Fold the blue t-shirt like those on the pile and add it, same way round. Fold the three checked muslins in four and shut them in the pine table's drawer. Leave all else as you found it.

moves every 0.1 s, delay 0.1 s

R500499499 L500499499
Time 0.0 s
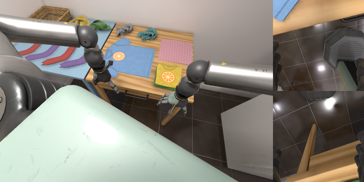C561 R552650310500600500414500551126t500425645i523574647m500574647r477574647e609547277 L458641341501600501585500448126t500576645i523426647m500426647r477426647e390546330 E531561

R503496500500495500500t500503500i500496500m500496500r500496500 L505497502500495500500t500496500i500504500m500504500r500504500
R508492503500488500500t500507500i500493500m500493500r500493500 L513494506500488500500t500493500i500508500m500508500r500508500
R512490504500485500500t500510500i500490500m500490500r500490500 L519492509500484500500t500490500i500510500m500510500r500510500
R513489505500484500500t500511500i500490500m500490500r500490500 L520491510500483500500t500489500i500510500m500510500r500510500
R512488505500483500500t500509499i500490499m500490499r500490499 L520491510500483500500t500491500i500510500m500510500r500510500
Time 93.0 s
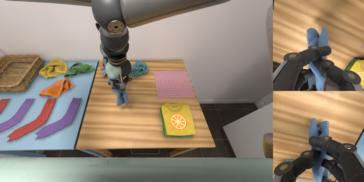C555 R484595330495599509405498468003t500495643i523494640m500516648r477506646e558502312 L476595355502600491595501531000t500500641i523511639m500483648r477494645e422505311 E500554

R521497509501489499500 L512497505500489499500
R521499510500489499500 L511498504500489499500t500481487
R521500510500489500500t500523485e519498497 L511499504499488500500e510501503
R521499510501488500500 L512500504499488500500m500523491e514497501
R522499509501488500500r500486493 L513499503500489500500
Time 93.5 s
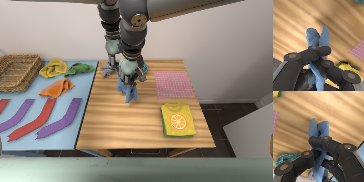C555 R496595335494599509414499448003t500495643i523494640m500516648r477506646e569501310 L482594358506599490586500552000t500500641i523511639m500483648r477494645e426506312 E500554

R522499509500489500500e521507501 L512498503500488500500
R521499510500489500500 L512499503500488499500
R521500511501489500500 L511500504500488499500
R520499511501489500500 L511500504500489500500
R520499510501488500500 L511499503500489500500
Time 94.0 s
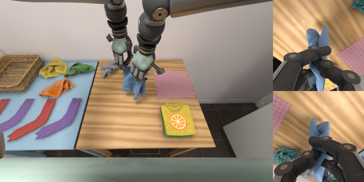C555 R508595342492599508429500429002t500496643i523494640m500516648r477506646e580502309 L489594361509599491571500571000t500500641i523511639m500483648r477494645e430507314 E500554

R520499510501488500500 L512499502501488499500
R520500510501489500500 L512499502501488499500
R518499511501490499500 L512499502501489499500
R518499511501490499500 L512499502501489499500
R518499511501489499500 L512499502501488499500
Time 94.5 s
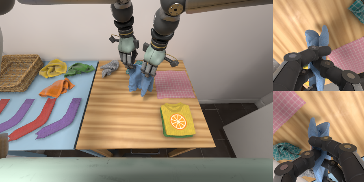C555 R518594348490599508445501417002t500496642i523494640m500516649r477506646e588503307 L496594363511599494555499583000t500499641i523511639m500483648r477494645e433510316 E500554

R519500511502489499500 L512500501501488499500
R519499512502489499500e506498496 L513499502502489499500
R518499511502489499500e505498496 L512499502502489499500
R518499511501489499500e505499497 L512499502501488499500
R518499511501489499500 L512499501501488499500
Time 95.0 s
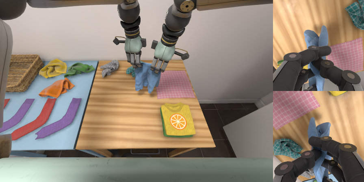C555 R529594356490599508466504406002t500496642i523494640m500516649r477506646e592502304 L504594365514599500534496594000t500499641i523511639m500483648r477494645e436512317 E500554

R518499512502489500500 L513499502502489499500
R518499513502489500500 L514499502502489499500
R518499514502489499500 L515499502502488500500
R518499514502490499500e504506502 L515499503501488500500e517499500
R518499513502490500500r500485493e506510504 L515500503501489500500e518495497
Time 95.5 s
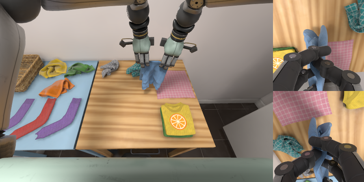C555 R539594364489599508487507401002t500497642i523494640m500516649r477506646e595503303 L512594367514599505512493599000t500499640i523511639m500483648r477494645e441514318 E500554

R517500512501490500500e504508503 L513499502502490500500
R510500507501494500500 L508499500502493500500
R503499502
hold
hold
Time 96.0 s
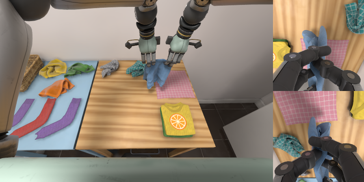C555 R544594368487599508499508400001t500497642i523494640m500516649r477506646e598505303 L517595368513599509499491600000t500499640i523511639m500483648r477494645e447513317 E500554

hold
B496496500
B489485500
B480473501
B473463501
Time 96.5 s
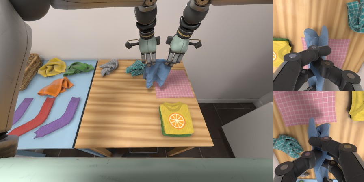C555 R545595367488599508499508400001t500497642i523494640m500516649r477506646e599505302 L518595367514599508499492600000t500499640i523511639m500483648r477494645e448513317 E500554

B468458501
B467456501
B470460501
B477468500
B485480500
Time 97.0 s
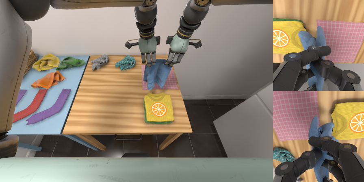C555 R544594368487599509499509400001t500497642i523494640m500516649r477506646e595505305 L517594368513599509499491600000t500499640i523511639m500483648r477494645e444513320 E500554

B494492500
hold
hold
hold
hold
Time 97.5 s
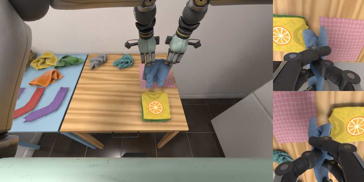C555 R544595368488599508499508400001t500497642i523494640m500516649r477506646e598505303 L517595368514599508499492600000t500499640i523511639m500483648r477494645e448513317 E500554

hold
hold
hold
hold
hold
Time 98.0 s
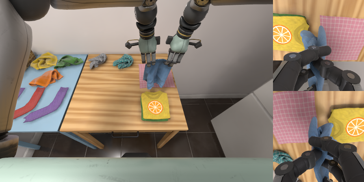C555 R544594368487599509499508400001t500497642i523494640m500516649r477506646e598505303 L517594368514599509499491600000t500499640i523511639m500483648r477494645e447513318 E500554

R499499498500500500500 L499499498
hold
hold
hold
hold
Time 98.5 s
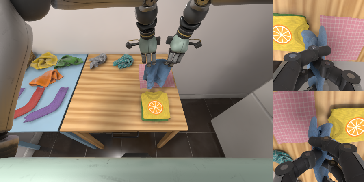C555 R544594368487599508499508400001t500497642i523494640m500516649r477506646e598505303 L518595368514599509499491600000t500499640i523511639m500483648r477494645e447513318 E500554

hold
R499499499
hold
hold
hold
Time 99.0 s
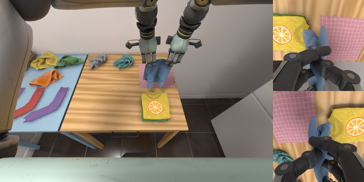C555 R544594368487599508499508400001t500497642i523494640m500516649r477506646e598505303 L518595368514599509499491600000t500499640i523511639m500483648r477494645e448513318 E500554

hold
hold
hold
hold
hold
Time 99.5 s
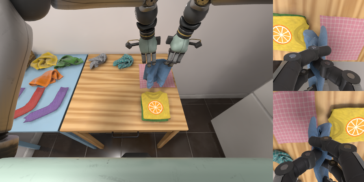C555 R544594368487599508499508400001t500497642i523494640m500516649r477506646e598505303 L518595368514599509499491600000t500499640i523511639m500483648r477494645e448513318 E500554

hold
hold
hold
hold
hold
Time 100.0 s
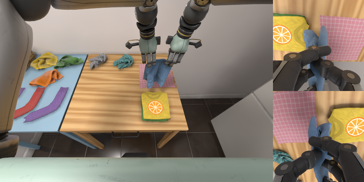C555 R544594368487599508499508400001t500497642i523494640m500516649r477506646e598505303 L518595368514599509499491600000t500499640i523511639m500483648r477494645e448513318 E500554

hold
hold
hold
hold
hold
R498505503 L497504504
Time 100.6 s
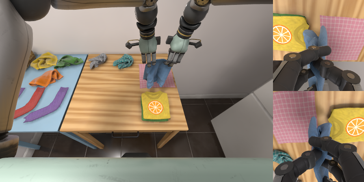C555 R544594368487599508499508400001t500497642i523494640m500516649r477506646e598505303 L518595368514599509499491600000t500499640i523511639m500483648r477494645e448513318 E500554

R497511508 L496510509
R497513511 L495513512
R497513511501501499500 L495513511
R497514508 L497513508
R498515504 L497514505
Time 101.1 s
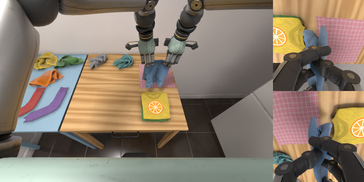C555 R544600373488599509499509400001t500497642i523494640m500516649r477506646e595508306 L517600372514599508499492600000t500499640i523511639m500483648r477494645e450516319 E500554

R499516502501501500500e502518509 L497516502501500499500
R499516501502501500500e504519508 L498516500502500499500
R499513496502501500500 L498513496502500500500
R499508489502501500500 L497509489502500500500
R499504483503501500500 L497504484503500500500
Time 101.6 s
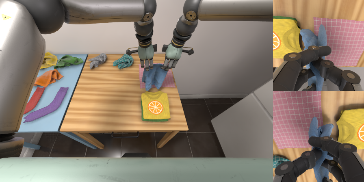C555 R543608374488599510499510401001t500497642i523494640m500516649r477506646e597515309 L517608374514598510499490599000t500499640i523511639m500483648r477494645e449521321 E500554

R499502481503501500500 L497502481504500500500
R498502481503501500500 L498502480503500500500
R498502482503501500500 L498502481503500500500
R499503482503501500500 L497504482503500500500
R499505482503501500500 L497505482503500500500
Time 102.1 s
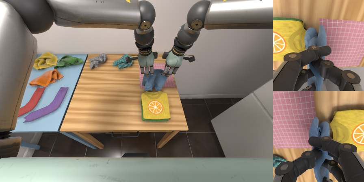C555 R543611365488598516498516401001t500497642i523494640m500516649r477506646e603515306 L517611365514598516498484599000t500499640i523511639m500483648r477494645e443521321 E500554

R499506482503501500500 L498506482502500500500
R499507482503501500500 L498507482503500500500
R499508483503501500500 L498508483503500500500
R499508483503501500500e505502497 L498509483503500500500
R499508483503501500500 L497509483503500500500
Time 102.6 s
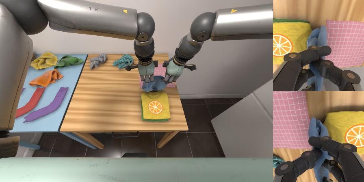C555 R543615357488597521498521402001t500497642i523494640m500516649r477506646e609517303 L517614357514597521497479598000t500499640i523511639m500483648r477494645e439522321 E500554

R499508483503501500500 L497508483503500500500e500500500
R499508483503501500500 L498508482503500500500
R499508483503501500500 L498509482502500500500
R500509483502501500500 L498510483502500500500
R499510484502501500500 L497510484503500501500
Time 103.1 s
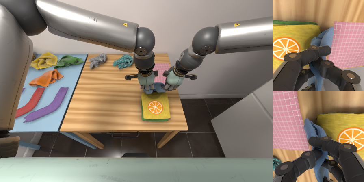C555 R543619348488596527497527404001t500497642i523494640m500516649r477506646e612519301 L517619348514595526497474596000t500499640i523511639m500483648r477494645e439523322 E500554

R499510484503501500500 L498510484503500501500
R499510484503501500500 L498510484502500500500
R499510484502501500500 L497510484502500500500
R499510485502501500500e506516502 L497511484502500500500
R499510485502501500500e506517502 L497511484502500500500
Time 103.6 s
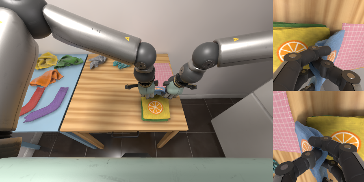C555 R543625340489594531496531405001t500497642i523494640m500516649r477506646e614522301 L517625341514594531496469595000t500499640i523511639m500483648r477494645e441525323 E500554

R500510484503501500500 L498511484503500500500
R499510484503501500500 L498510484503500500500
R499510484502501500500 L498510484502500501500
R499510485502501500500 L497511484502500501500
R499511485502501500500e503515503 L497511484502500500500
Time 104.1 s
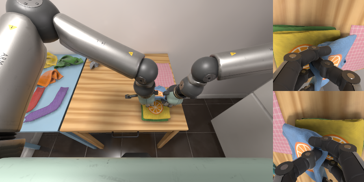C555 R543631333489593535496535406001t500497642i523494640m500516649r477506646e615528303 L517631333514593535495465594000t500499640i523511639m500483648r477494645e445528323 E500554

R498511485502501500500e504521503 L497511485502500500500
R499511485503501500500 L498512485502500500500
R499511485 L498512484502500500500
R499510485502501500500 L497511484502500501500
R499510485502501500500 L497511485502500501500
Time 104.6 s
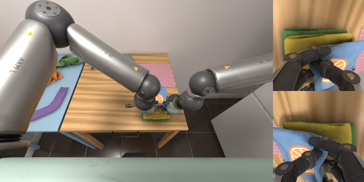C555 R543638325489592539495538408001t500497642i523494640m500516649r477506646e615536305 L517637325514591539495462592000t500499640i523511639m500483648r477494645e451532324 E500554

R499510485502500500500 L498510485502500500500
R499507488 L498508488502500500500
R499504492501501501500 L497505491e508501499
R497503493e503515500 L497503493
R492503491500499501500e510539494 L498502494
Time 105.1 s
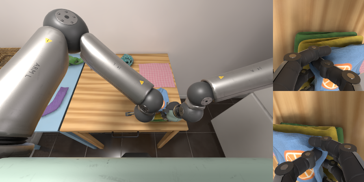C555 R543642319489590541495541409001t500497642i523494640m500516649r477506646e614541306 L517642319513590542494459591000t500499640i523511639m500483648r477494645e458535323 E500554

R493503492e515560484 L498503494
R503502496501502500500e517562477 L498503494501500500500
R507501498e511537482 L498502495
R503501498501501499500e504514494
hold
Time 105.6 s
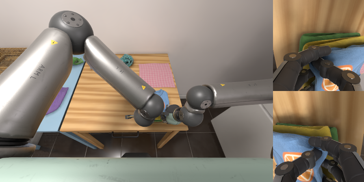C555 R543644317489590542494541409001t500497642i523494640m500516649r477506646e620564300 L516644317513590542494458591000t500499640i523511639m500483648r477494645e460536323 E500554

hold
L498500499
hold
hold
R500498499498500500500t500518489i500502501m500480492r500488494 L498499499498501500500t500485490i500498501m500521492r500508496
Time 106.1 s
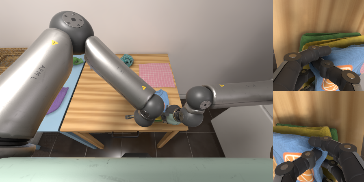C555 R543644317489590542495542409001t500497642i523494640m500516649r477506646e620566300 L517644317513590542494458591000t500499640i523511639m500483648r477494645e461537323 E500554

R499497499496500500500t500501497i500515505m500493496r500502498e503489501 L497498499496501500500t500502499i500483506m500508496r500495500
R499497499496500500500t500479502i500527506m500509497r500517500e502486502 L497498498495501501500t500525504i500466507m500492498r500481502
R499497498495500500500t500471503i500531505m500515498r500523500e502488501 L497498498494501501500t500529505i500463506m500485499r500480502
R499497498495500500500t500468503i500527502m500517498r500523500e502489501 L498498498495501500500t500535504m500483499r500477501
R498497499495500501500t500479502i500518501m500511500r500515500e501488499 L499497499495501500500t500522501i500484500m500489499r500487500
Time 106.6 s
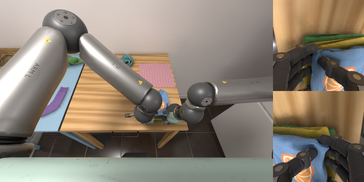C555 R543644317489592537495537407012t500490642i523510645m500519647r477515646e621561300 L516644317513592537496464593010t500509642i523490645m500481647r477484646e456536324 E500554

R498497499495500500500t500490501i500509501m500504500r500506500 L499498499495501500500t500511501m500496500
R499498498495500500500t500498500i500503500e500490501 L499499499495500500500t500503500
R499498499495499500500e500490500 L499499499495500500500
R499498499495499500500e500491500 L499498498495501499500m500501500
R499499499495499500500e501490501 L499498498495501499500
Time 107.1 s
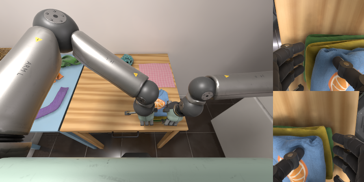C555 R543643316489596527496527404049t500466645i523532646m500532646r477532646e621555301 L516643316513596527497474596049t500534645i523468646m500467647r477468647e451536325 E500554

R499499499496500500500 L499499499495501500500
R499499499498500500500
R499499499
hold
hold
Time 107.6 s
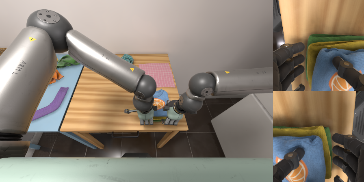C555 R543643316488597522496521402048t500466645i523532646m500532646r477532647e621553301 L516643316514597520498480598048t500534645i523468646m500468647r477468647e447536325 E500554

hold
L499499499
hold
R498500499 L498499499
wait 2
L499500499
hold
R499496499499500500500 L499497499499500500500
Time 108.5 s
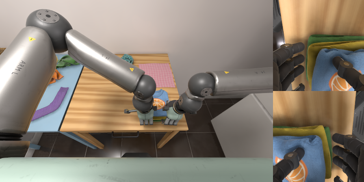C555 R543643316488597522496521402048t500466645i523532646m500532646r477532647e621553301 L515643316514597520498480598048t500534645i523468646m500468647r477468647e447536325 E500554

R500484498494499500500e502486499 L500485497495500500500
R502473498490498500500 L500473497491500500500
R508469501490499499500e506467493 L494469500491500501500
R514471503492499498500e507467490 L487471503493501503500
R517472506494499497500e506471489 L484472504494501503500
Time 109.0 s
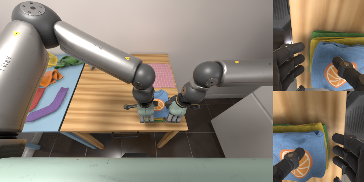C555 R545634315488599510498510400048t500466645i523532646m500532646r477532647e622544299 L515634315513599510499490599048t500534645i523468646m500468647r477468647e441531324 E500554

R518473508494500497500e505469489 L483473505494500503500
R518476509495500497500e502472490 L481477506495500504500
R517481510496500498500e500477491 L478481508497501503500
R517488512498500498500e500483493 L475488510498501502500
R517493515500500498500e501491495 L470493512499500502500
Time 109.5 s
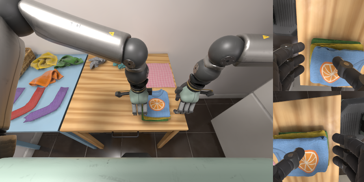C555 R555620320492600500499500400048t500466645i523532646m500532646r477532647e625528293 L505620319507600501500499600048t500534645i523468646m500468647r477468647e431522321 E500554

R517496516500500498500 L469496513
R517497516500500498500 L469496513500500502500
R517496516 L469496513
R517495516501500498500 L470496513
R517495516 L469496513501500502500
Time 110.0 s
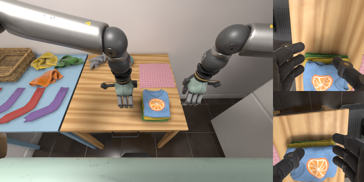C555 R565618329495600499499499400048t500466645i523532646m500532646r477532647e627526290 L489618326504600500501500600048t500534645i523468646m500468647r477468647e417521317 E500554

R516496515500500498500 L469496513e481495490
R517496515500500498500 L470495514500500502500
R517496515500500498500 L470495514
R517496515500500498500e496495503 L469496513500499501500
R515496514e494491503 L472497512500500502500
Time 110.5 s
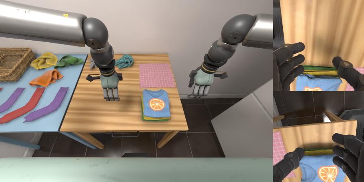C555 R575616338498600499499499400048t500466645i523532646m500532646r477532647e627526289 L472616335501600500501500600048t500534645i523468646m500468647r477468647e405519312 E500554

R509497509 L482498507
R503499502501500499500
R500499499
hold
hold
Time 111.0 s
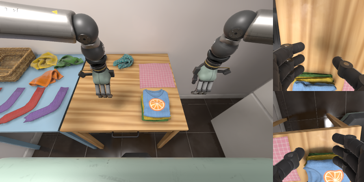C555 R579615343500600500499500400048t500466645i523532646m500532646r477532647e626523289 L464615338500600500501500600048t500534645i523468646m500468647r477468647e401519309 E500554

hold
R486502496t500503500i500497500m500497500r500497500
R474505494t500507500i500493500m500493500r500493500
R470506493t500510500i500490500m500490500r500490500
R469506493t500512500i500489500m500489500r500489500
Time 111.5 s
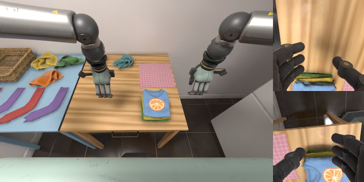C555 R574616342500600500499500400044t500468645i523529646m500530647r477530647e624523292 L464615338499600500501500600048t500534645i523468646m500468647r477468647e401519309 E500554

R469506493t500512500i500489500m500488500r500488500
R470506493t500503500i500499500m500498500r500498500e482498517
R471505493t500512496i500494498m500493498r500493498e481497516
R470506493t500501500i500498500m500498500r500498500
R470506493t500502500i500499500m500499500r500499500
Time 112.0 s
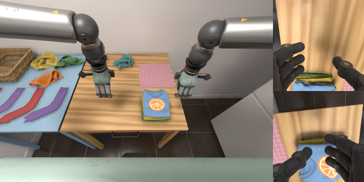C555 R558620338500600500499500400020t500481644i523519646m500518646r477518646e615523301 L464615338499600500501500600048t500534645i523468646m500468647r477468647e401519309 E500554

R471506493t500509497i500495499m500495499r500495499
R471507493t500499501i500500501m500500501r500500501
R472508493t500501500i500500501m500499500r500499500
R473512493t500506498i500496499m500496499r500496499
R475515494t500499501i500499500m500499500r500499500
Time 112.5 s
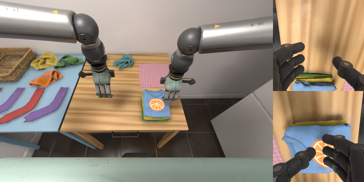C555 R542624335500600500499500400012t500485643i523516646m500515646r477515646e604524309 L464615338500600500501500600048t500534645i523468646m500468647r477468647e402519309 E500554

R478518494t500497502m500501501r500501501e481508513
R483520495r500502501
R490524496
R497526498
R501517499
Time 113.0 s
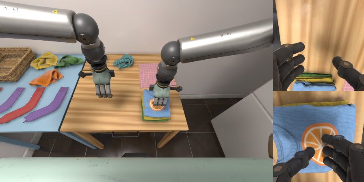C555 R531635333501600500499500400013t500484645i523514646m500515647r477514647e595530316 L465615338500600500501500600048t500534645i523468646m500468647r477468647e402518309 E500554

hold
hold
hold
hold
L500499499
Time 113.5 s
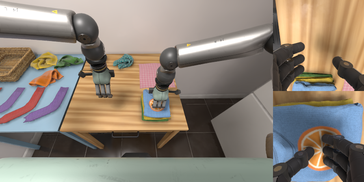C555 R531640333500600500499500400013t500484645i523514646m500515647r477515647e594533317 L464615338500600500501500600048t500534645i523468646m500468647r477468647e402518309 E500554

hold
R501499499
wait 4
R500501499
R500502499
R500502499
R500501499
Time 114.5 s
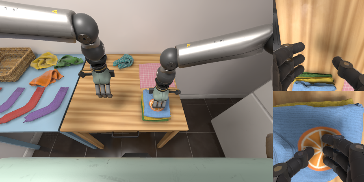C555 R531640333500600500499500400013t500484645i523514646m500515647r477515647e594533317 L464615338500600500501500600048t500534645i523468646m500468647r477468647e402518309 E500554

R500501499
R500502499
R500502499
R500502499
hold
